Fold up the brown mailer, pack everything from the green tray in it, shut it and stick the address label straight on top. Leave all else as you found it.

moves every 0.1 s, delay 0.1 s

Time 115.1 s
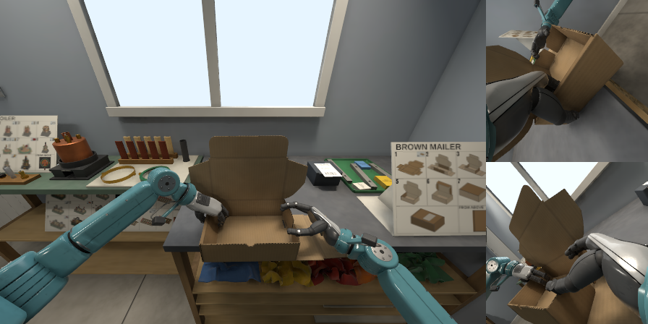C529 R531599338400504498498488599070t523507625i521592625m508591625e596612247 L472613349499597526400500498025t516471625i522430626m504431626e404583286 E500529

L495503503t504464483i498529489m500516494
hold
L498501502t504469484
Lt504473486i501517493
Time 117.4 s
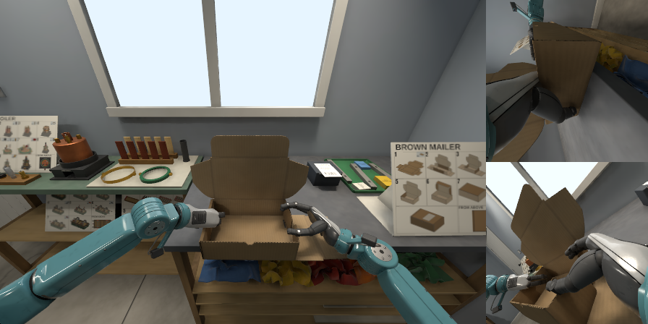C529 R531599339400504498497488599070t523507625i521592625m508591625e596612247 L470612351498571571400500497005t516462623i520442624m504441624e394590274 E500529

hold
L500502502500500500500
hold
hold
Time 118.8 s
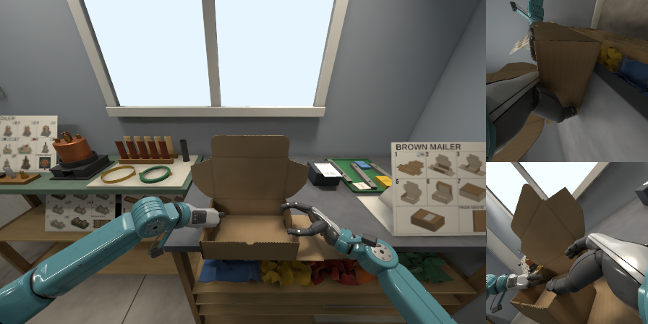C529 R531599339400504498498488599070t523507625i521592625m509591625e596612247 L471612351498570572400501497007t516463624i520442625m504441624e394590273 E500529

Lt500501500i500497500m500497500
Lt500502499i500496500m500496500
L498513501t500511500i500491501m500491501
L498513501503501501500t500517500i500486501m500486501
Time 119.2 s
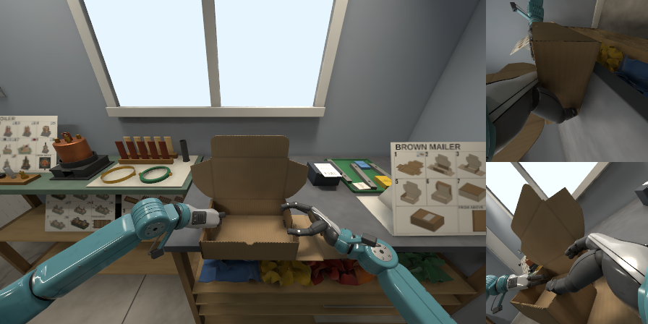C529 R531599339400504498497488599070t523507625i521592625m509591625e596612247 L471612351498570571400501497013t516466624i520438625m504437624e394590274 E500529

Lt500520501i500482501m500483501
Lt500519500i501481500m500482500
Lt500518500i501482499m500482500
Lt500513500
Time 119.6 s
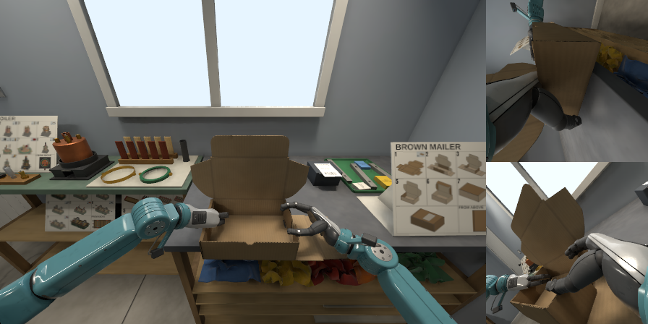C529 R531599339400504498497488599070t523507625i521592625m509591625e596612247 L471612351498571571400501497057t516488624i521417626m504417625e394590274 E500529

Li500494500m500494500
hold
hold
hold
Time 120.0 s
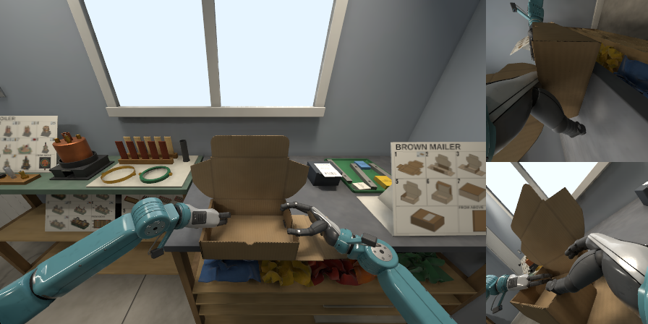C529 R531599338400504498497488599070t523507625i521592625m509591625e596612247 L471612351498571571400501497076t515499624i521408626m504408625e394590274 E500529

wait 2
L497512501
hold
L498504501499501501500
L499490501490503501500
L500474500481503500500
L502465496473502499500
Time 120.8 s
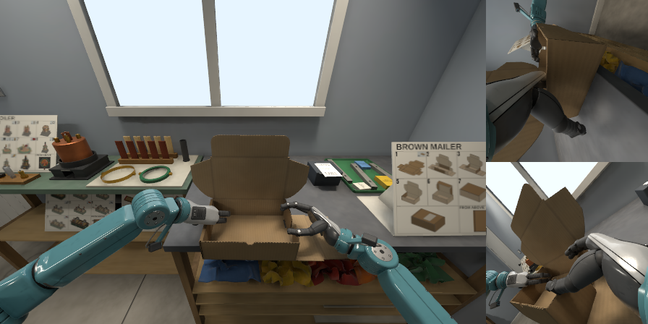C529 R531599338400504498497488599070t523506625i521592625m509591625e596612246 L471607350499581559400499499076t516499624i521408626m504408625e396584279 E500529

L503466492468501499500
L503469490467499499500
L509475490471495499500
L519483493478487499500
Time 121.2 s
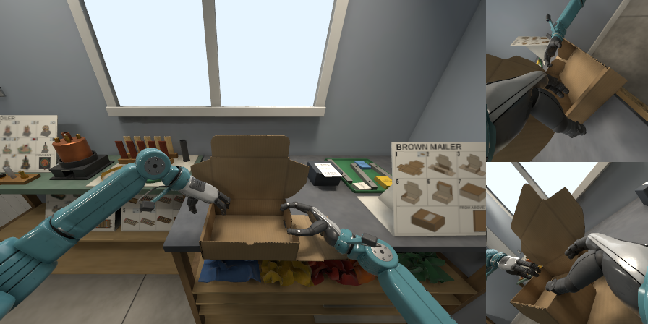C529 R531599338400504498497488599070t523506625i521592625m509591625e596612246 L472595344500598518400501497076t515499624i521408626m504408625e404573290 E500529

L530492496485479500500
L540498498491472500500
L542503499494470500500
L538508499496473500500
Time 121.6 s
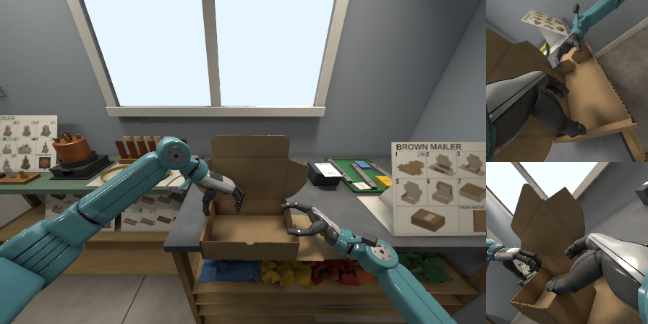C529 R531599338400504498497488599070t523506625i521592625m509591625e596612246 L487593342497600501408498462076t515499624i521408626m504408625e413572295 E500529

L528518500497480500500
L517530500499488500500
L507539501499494500500
L502544501
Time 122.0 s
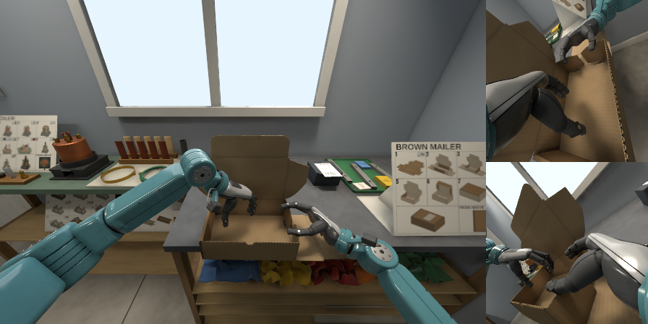C529 R531599338400504498497488599070t523506625i521592625m509591625e596612246 L495604342497600498418496444076t516499624i521408626m504408625e418577294 E500529

L501541501
L500533501
L500521501
L498516500
